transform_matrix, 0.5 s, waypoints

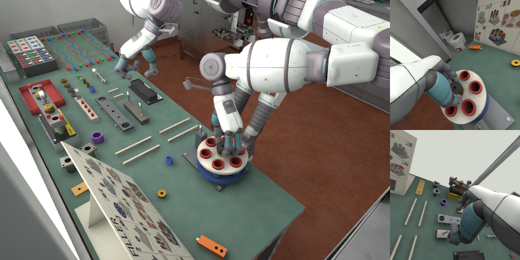R 660 -1 226, 0 0 -100, 94 -33 0, 26, tips 24 26 134, 25 90 136, 9 54 93. L 562 356 115, -1 0 -100, -20 -98 0, 39, tips 22 -28 154, 34 -87 155, 9 -88 154. Base. Camera 1019 753 710, -48 -57 -67, -78 62 3
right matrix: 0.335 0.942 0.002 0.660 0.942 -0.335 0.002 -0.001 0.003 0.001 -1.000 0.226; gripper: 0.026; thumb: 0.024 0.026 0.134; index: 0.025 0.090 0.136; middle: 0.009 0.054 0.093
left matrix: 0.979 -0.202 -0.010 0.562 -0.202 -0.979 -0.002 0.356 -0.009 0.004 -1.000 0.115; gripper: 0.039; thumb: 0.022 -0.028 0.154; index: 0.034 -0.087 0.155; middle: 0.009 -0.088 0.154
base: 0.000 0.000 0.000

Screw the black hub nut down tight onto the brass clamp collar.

right matrix: 0.335 0.942 0.001 0.659 0.942 -0.335 0.001 0.000 0.001 0.001 -1.000 0.225; index: 0.025 0.090 0.135; middle: 0.009 0.055 0.092
left matrix: 0.344 -0.939 -0.002 0.560 -0.939 -0.344 0.005 0.359 -0.006 0.000 -1.000 0.115; gripper: 0.023; thumb: 0.022 -0.041 0.150; index: 0.033 -0.080 0.153; middle: 0.009 -0.081 0.152
